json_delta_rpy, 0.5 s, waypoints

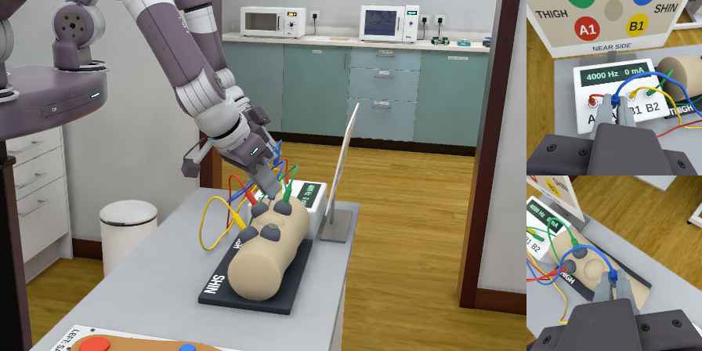R 598 -163 985, 42 44 -79, 72 -70 0, 11. L 534 213 934, 67 -21 -71, -34 -94 -4, 11. Base. Camera 781 -1132 1323, -19 93 -31, 98 20 2

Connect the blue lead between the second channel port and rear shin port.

{"right": {"position": {"x": 11.5, "y": 6.6, "z": -21.8}, "rotation": {"roll": 11.1, "pitch": 0.7, "yaw": -10.7}, "grip": 0.00}, "left": {"position": {"x": 15.8, "y": -6.0, "z": -25.8}, "rotation": {"roll": -6.9, "pitch": -10.3, "yaw": 9.5}, "grip": 0.00}}
